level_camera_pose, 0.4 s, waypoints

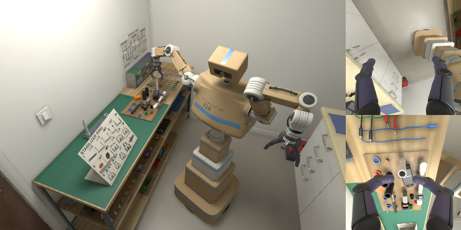R -141 993 1695, 0 100 0, 90 0 -43, 36, tips 0 -27 130, 0 26 131. L 526 780 623, 0 100 0, -73 0 69, 126, tips 0 75 146, 0 -74 147. Base. Camera 1164, 1 65 76, 100 -1 0
R465748674500600500590500457036t500500500i500500500 L631695406500600500427500569126t500500500i500500500 B500500500

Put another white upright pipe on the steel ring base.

R465758674500600500590500457036 L632695406500600500427500569126
